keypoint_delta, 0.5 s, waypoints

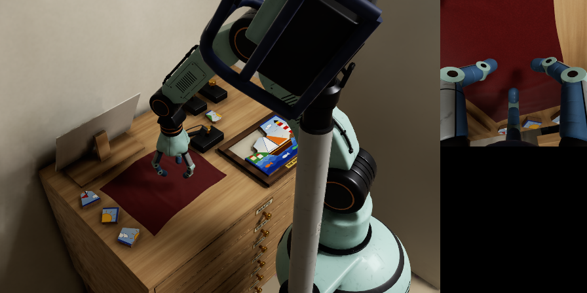R -125 971 938, 2 100 0, -13 0 -99, 54, tips 0 -35 146, 31 18 146, -30 17 147. Base. Camera 1027, 0 69 73, 100 0 0

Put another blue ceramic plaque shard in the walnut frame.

R314502444515500491482500509i500500500m500500500 B500500500
